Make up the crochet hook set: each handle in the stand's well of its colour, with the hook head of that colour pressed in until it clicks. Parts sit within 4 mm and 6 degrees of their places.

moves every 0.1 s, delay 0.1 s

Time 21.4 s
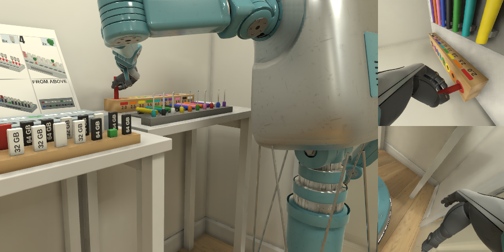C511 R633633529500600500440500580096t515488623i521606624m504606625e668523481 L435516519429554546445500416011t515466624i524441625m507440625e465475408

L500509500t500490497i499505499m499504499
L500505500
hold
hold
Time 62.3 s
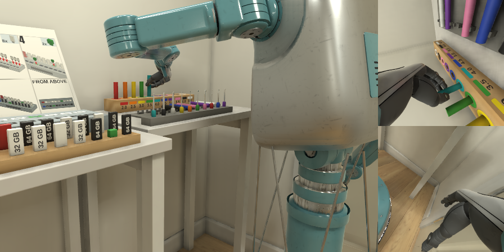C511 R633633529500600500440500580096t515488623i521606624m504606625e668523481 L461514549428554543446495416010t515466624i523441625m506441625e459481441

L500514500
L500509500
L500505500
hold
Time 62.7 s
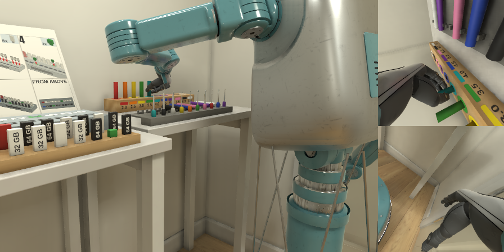C511 R633633529500600500440500580096t515488623i521606624m504606625e668523481 L461520549428554543446495416010t515466624i523441625m506441625e460484441

hold
Lt499493498i500503499m500504498
Lt500498500i500501500m500502500
L500501500t500501500i500499500m500499500
Lt500501500i500498500m500499500
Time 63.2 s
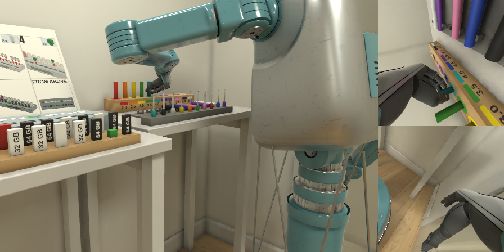C511 R633633529500600500440500580096t515488623i521606624m504606625e668523481 L461520549428554543446495416011t515466624i524441625m506440625e460484441

Lt500502500i500498500m500498500
Lt500502500i500497500m500497500
Lt500503500
Lm500497500
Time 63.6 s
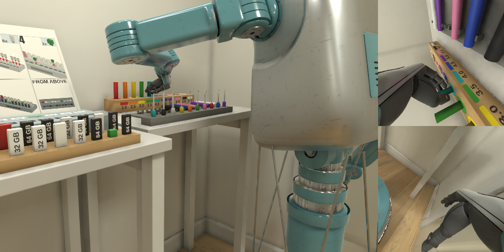C511 R633633529500600500440500580096t515488623i521606624m504606625e668523481 L461521549428554543446495416015t515468625i524438625m506438626e460484441

Li500499500
Li500499500
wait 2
L500498500500500499500
L504491497496501493500e497485500
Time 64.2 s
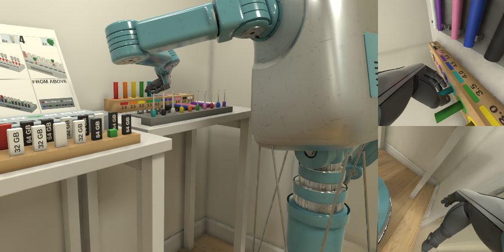C511 R633633529500600500440500580096t515488623i521606624m504606625e668523481 L461521549428554543446495416020t515470624i524436625m506435626e460484441

L508483494492502487500e495474499
L511479492491502484500
L511480491490502483500
L511481491490503483500
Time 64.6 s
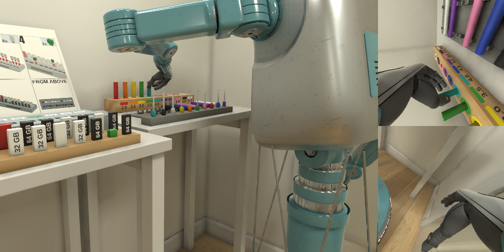C511 R633634529500600500440500580096t515488623i521606624m504606625e668523481 L464515547438568540444497418020t515471624i524436625m506435626e459476440

L511482490490503483500
L511484488490502483500
L512485487490502483500
L513489486491503483500
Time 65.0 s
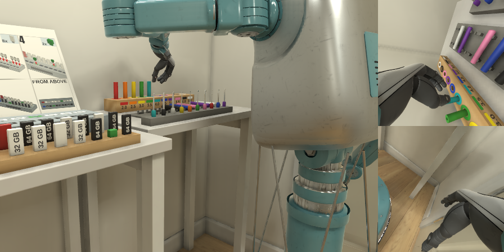C511 R633634529500600500440500580096t515488623i521606624m504606625e668523481 L470509542458585530440499420020t515471624i524436625m506435626e458469440

L514493486491503483500
L515499486490502483500
L515504486490502483500
L513510488490503483500
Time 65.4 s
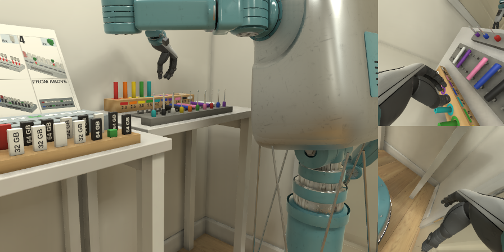C511 R633633529500600500440500580096t515488623i521606624m504606625e668523481 L477506536481596519437503422020t515471624i524436625m506435626e458468439

L511514489490503483500
L510517491490503483500
L509519492490502483500
L508521493490502484500
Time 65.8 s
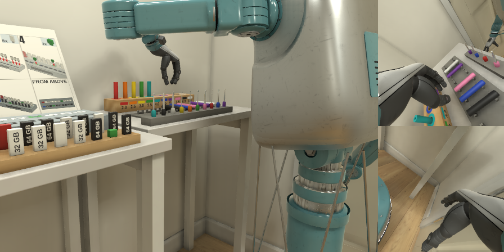C511 R633633529500600500440500580096t515488623i521606624m504606625e668523481 L482511530506600505435508424020t515471624i524436625m506435626e458471441

L507522494490503484500e502511510
L506522494491503483500
L505521495491502483500
L504518496490502484500
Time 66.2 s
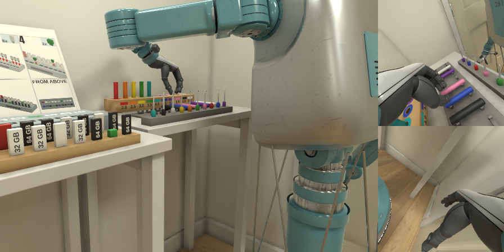C511 R633633529500600500440500580096t515488623i521606624m504606625e668523481 L486520527529595491435513425020t515471624i524436625m506435626e459477445

L502513498491503485500
L501507499494502490500
L500503500
hold
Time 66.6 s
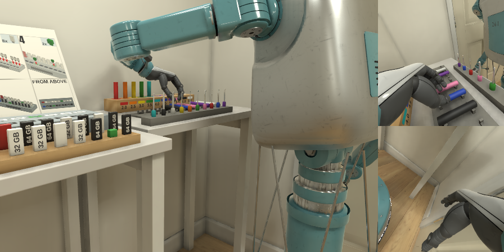C511 R633634529500600500440500580096t515488623i521606624m504606625e668523481 L488525525547585479436517426020t515471624i524436625m506435626e461482451

hold
hold
L501508500
L501516500
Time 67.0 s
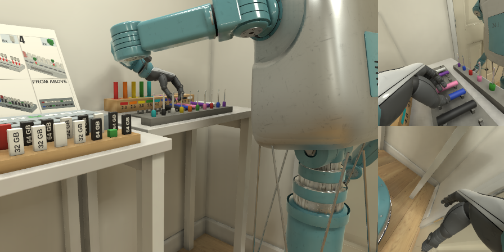C511 R633633529500600500440500580096t515488623i521606624m504606625e668523481 L488526525548585479436517425020t515471624i524436625m506435626e461483451

L501518500
L500513500
hold
hold
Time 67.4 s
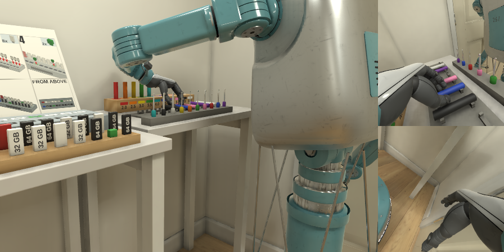C511 R633633529500600500440500580096t515488623i521606624m504606625e668523481 L489532525548585479436517425020t515471624i524436625m506435626e461485451

L500500500
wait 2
L500501500t500495500i500504500m500506499
L500502500
L500502500t500495500i500504500m500506500
Lt500499500i500504500m501500500
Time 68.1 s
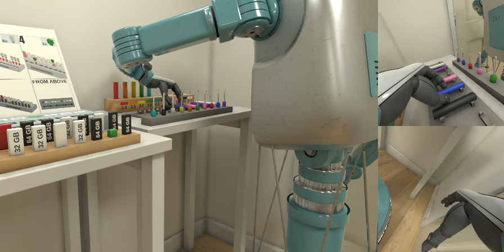C511 R633633529500600500440500580096t515488623i521606624m504606625e668523481 L489532525548585479436517425013t515467625i524439625m506439625e462486451

Lt500498499i500501500m500501499
Lt500494498i500502499m500503498
Lt501490497i499503499m499505498
L500498500501500502500t501489497i499504498m500506498
L501488499504499507500
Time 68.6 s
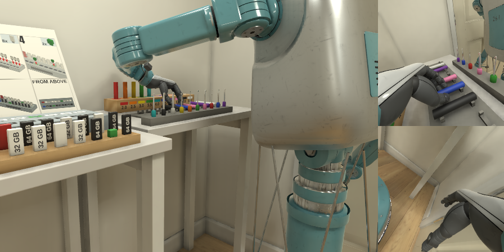C511 R633633529500600500440500580096t515488623i521606624m504606625e668523481 L489533525547585479436517425011t515466624i524440625m506440625e462486451

L502476499508498513500i499505498e492480480
L502468498510497516500m499505498e492475477
L503466498510497516500e494476478
L503465499510497516500
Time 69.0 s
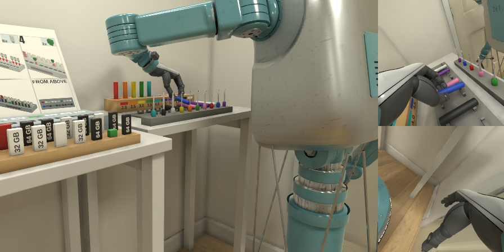C511 R633633529500600500440500580096t515488623i521606624m504606625e668523481 L489525525534593488435514425011t516466624i524440625m507440625e459479445

L502466500510497515500
L501467502510497515500
L500468505510497516500
L499469510509497516500
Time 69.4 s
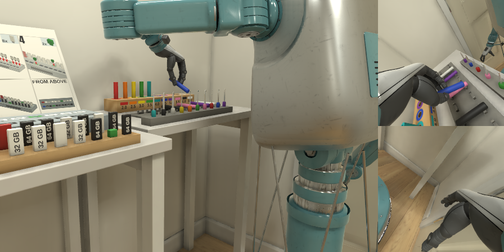C511 R633633529500600500440499580096t515488623i521606624m504606625e668523481 L488509526509600505436509424011t516466624i523440625m506440625e458471438

L497472515509497516500
L496477520510497516500
L494481523510498516500
L492487525510498516500e500491513
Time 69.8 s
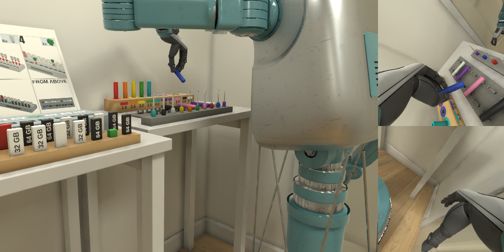C511 R633633529500600500440500580096t515488623i521606624m504606625e668523481 L486498534485597519438505422011t516466624i523440625m506440625e458466439

L489492526510497517500e501492514
L486498526510497517500
L483503525510497516500
L481511522510497516500
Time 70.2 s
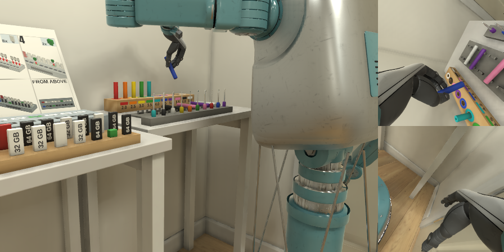C511 R633634529500600500440500580096t515488623i521606624m504606625e668523481 L480495545462587531440502420011t516466624i523440625m506440625e458463445

L481515520511497517500
L481520518510497517500
L482522516510497517500
L486524512510497517500t500491497i500504499
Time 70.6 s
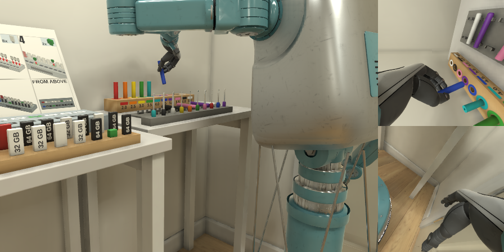C511 R633633529500600500440500580096t515488623i521606624m504606625e668523481 L472501554441570540443500418011t516466624i523440625m506440625e458467449

L491524507509498515500
L496518503506499510500
L499511501
L500506500
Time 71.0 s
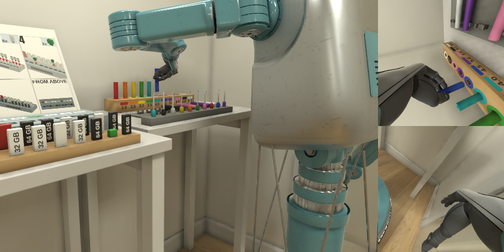C511 R633633529500600500440500580096t515488623i521606624m504606625e668523481 L468508557429554545446499416011t515466624i524440625m506440625e459476450

hold
hold
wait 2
L500505500
L500510500501500501500
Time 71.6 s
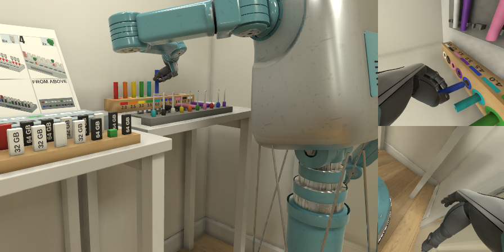C511 R633633529500600500440500580096t515488623i521606624m504606625e668523481 L468509557429554545446499416011t515466624i524440625m506440625e459477450

L500512500
L500509500
L500505500
hold
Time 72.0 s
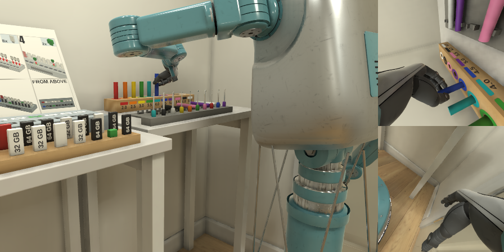C511 R633633529500600500440500580096t515488623i521606624m504606625e668523481 L468513557429553546446499416011t515466624i524440625m506440625e460480449

hold
L500507500
L500513500e501504501
L500516500e501505501
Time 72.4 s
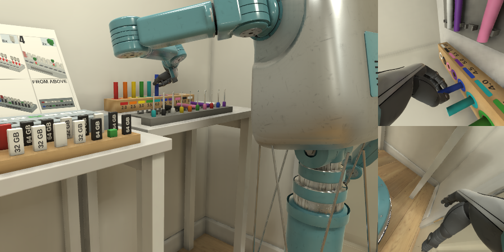C511 R633633529500600500440500580096t515488623i521606624m504606625e668523481 L468514557429553546446499416011t515466624i524440625m506440625e460481449

L500513499
L500509499
L500505500
hold
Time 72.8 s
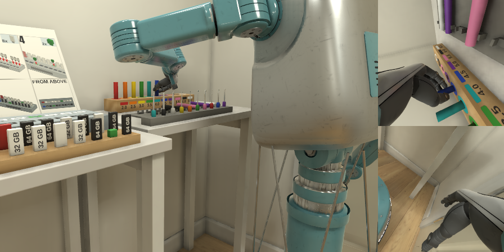C511 R633633529500600500440500580096t515488623i521606624m504606625e668523481 L468520557429553546446499416011t515466624i524440625m506440625e460483449

L500501500
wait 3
Lt499493498i499503499
Lt500498500i500501500m500502500
Lt500501500i500499500m500499500
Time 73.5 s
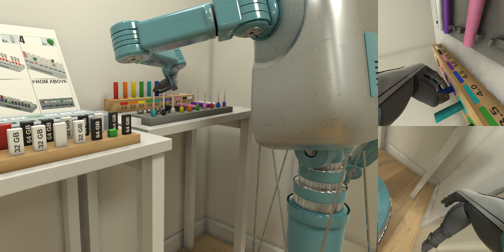C511 R633633529500600500440500580096t515488623i521606624m504606625e668523481 L468521557429553546446499416011t515466624i524440625m506440625e461483449

Lt500501500i500498500m500498500
Lt500501500i500498500m500498500
Lt500502500i500497500m500497500
hold
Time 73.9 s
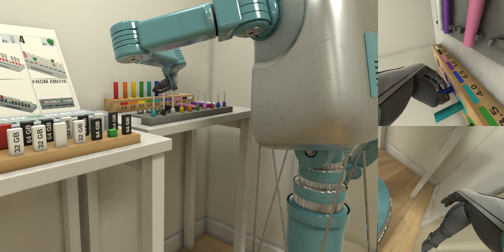C511 R633633529500600500440500580096t515488623i521606624m504606625e668523481 L468521557429553546446499416015t515468624i524438625m506438626e461483449

Lt500502500i500499500
Lt500502500
hold
L501499500499500499500i500499500
L505491497496501493500
L509482494493502487500
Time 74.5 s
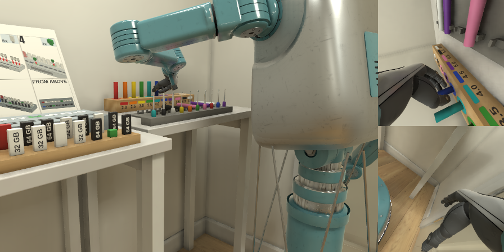C511 R633633529500600500440500580096t515488623i521606624m504606625e668523481 L468521557429554545446499416019t515470624i524436625m506436626e460483449

L512477491491502484500
L513478489490503484500
L513478488489503483500
L514480488490503483500
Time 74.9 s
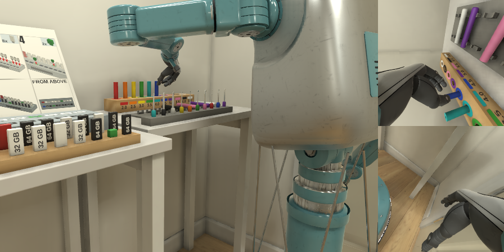C511 R633634529500600500440500580096t515488623i521606624m504606625e668523481 L474512552445574539442500418020t515470624i524436625m506436626e459473448

L518483491490503483500
L521487494490503483500
L524491500490503483500
L524496504490503483500
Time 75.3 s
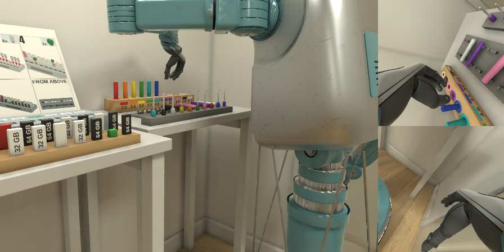C511 R633633529500600500440500580096t515488623i521606624m504606625e668523481 L482506548467590529439503421020t515470624i524436625m506436626e458467449

L524500507490503483500
L524503508490503483500
L524507508490503483500
L522510507490503484500e506506521
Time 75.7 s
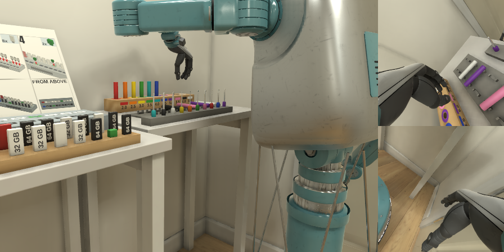C511 R633633529500600500440500580096t515488623i521606624m504606625e668523481 L493507551491598516437507423020t515470624i524436625m506436626e460467457

L520515504490503484500
L518518501490503483500
L515522499490503483500
L512524497490502484500
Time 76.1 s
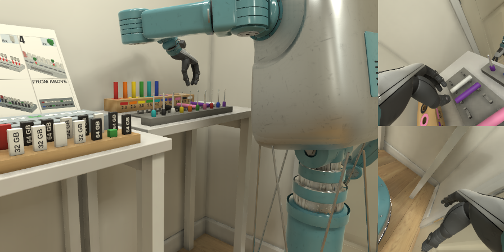C511 R633634529500600500440500580096t515488623i521606624m504606625e668523481 L502513551515599501435511424020t515470624i524436625m506436626e462472464

L510525495490502484500
L508524495490503483500
L505520496490503483500
L502514498491503485500
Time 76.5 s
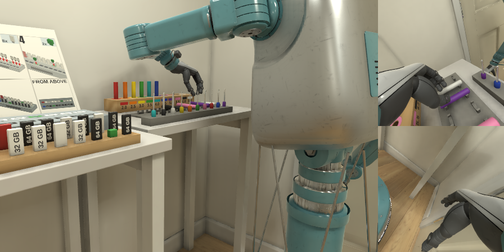C511 R633633529500600500440500580096t515488623i521606624m504606625e668523481 L507523549538591486436515425020t515470624i524436625m506436626e465481468

L501507499495502491500
hold
hold
hold
hold
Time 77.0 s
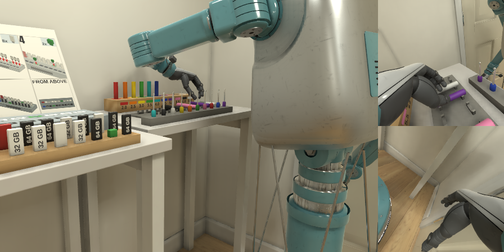C511 R633633529500600500440500580096t515488623i521606624m504606625e668523481 L508525548548585479436518425020t515470624i524436625m506436626e468486472

L500509500499500500500
L501518499
L501519499e502506502
L500512500
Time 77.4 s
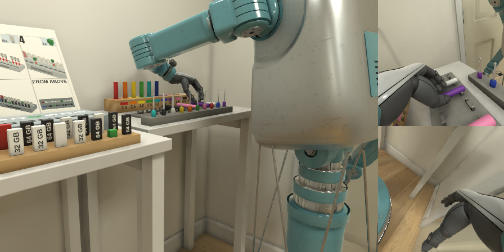C511 R633634529500600500440500580096t515488623i521606624m504606625e668523481 L508530548548585478436517425020t515470624i524436625m506436626e469488472

L500506500500500500500
hold
hold
hold
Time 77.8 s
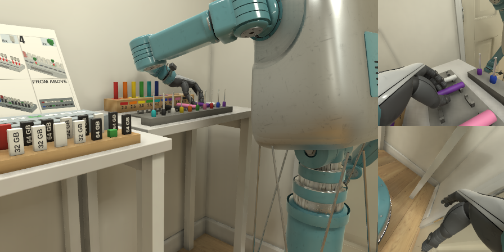C511 R633633529500600500440500580096t515488623i521606624m504606625e668523481 L508532548548585478436517425020t515470624i524436625m506436625e469488472

L500501500t500495500i500504500m500505500
L500502500
Lt500495500i500504500m500505500
Lt500500499i500504500m500501499
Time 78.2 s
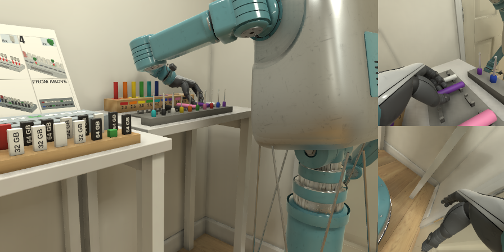C511 R633633529500600500440500580096t515488623i521606624m504606625e668523481 L508533548548585478436517425013t515467625i524439625m506439626e469489472

Li500504500
Lt500496499i499501500m500503499
Lt501491498i499501499m500505499
L500498500500500501500t501487497i499503498m500506498
L501488500504499507500t501489497i499504498
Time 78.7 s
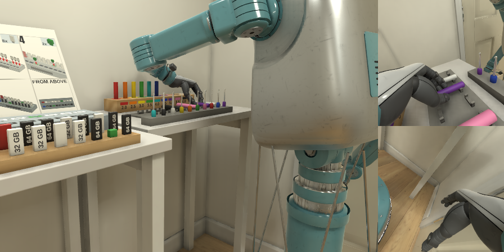C511 R633633529500600500440500580096t515488623i521606624m504606625e668523481 L508533548548585478436517425011t515466624i524439625m506440626e469489472

L502476499508498513500
L502468498510497516500
L502466498510497516500
L502466499510497516500e490470489
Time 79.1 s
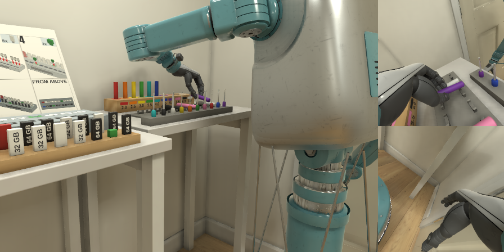C511 R633633529500600500440500580096t515488623i521606624m504606625e668523481 L508523548532594489435513425011t515466624i524440625m506440625e465482468

L501466499510497516500e492469490
L499466499510498516500e494471491
L495467500510498516500e496473493
L490470501509497516500
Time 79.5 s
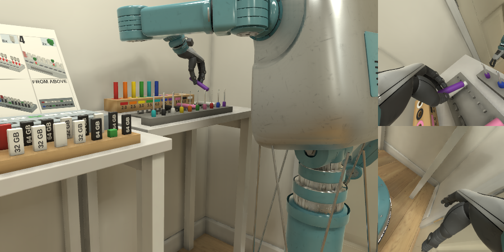C511 R633634529500600500440500580096t515488623i521606624m504606625e668523481 L507509548509600505435509424011t515466624i524440625m506440625e462470463

L486473501509497516500
L481477502510497516500
L477481504510497516500
L474487506510497516500
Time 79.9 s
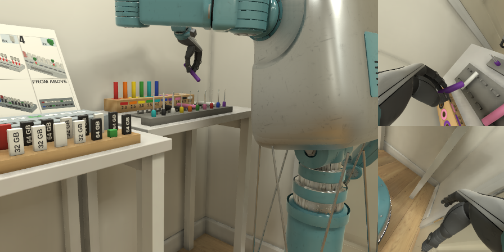C511 R633633529500600500440500580096t515488623i521606624m504606625e668523481 L500498550485597519437505422011t515466624i524440625m506440625e460461459

L472492508509497516500
L473498510509497516500
L474504513510497517500
L476510515510497517500
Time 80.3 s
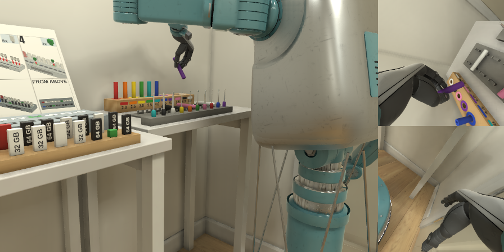C511 R633633529500600500440500580096t515488623i521606624m504606625e668523481 L488495554462588530440502420011t515466624i524440625m506440625e460459457

L478515517510498517500
L480519517510497517500
L482522516510497516500
L487524512510497516500
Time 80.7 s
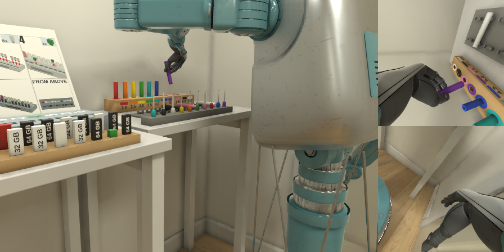C511 R633633529500600500440500580096t515488623i521606624m504606625e668523481 L478501561441571539444499417011t515466624i524440625m506440625e460464458

L492523508510498516500e502522504
L497517503506499510500
L500510501t500491497
L500506500501500501500
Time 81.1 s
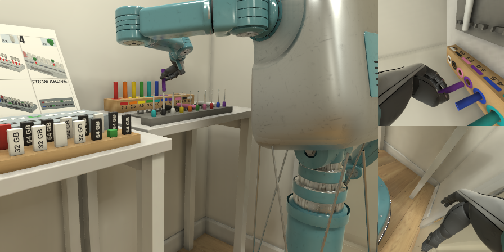C511 R633633529500600500440500580096t515488623i521606624m504606625e668523481 L474508564430555545446499416011t515466624i524440625m506440625e461472460

hold
hold
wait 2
L500505500499499502500
L501510501499500503500
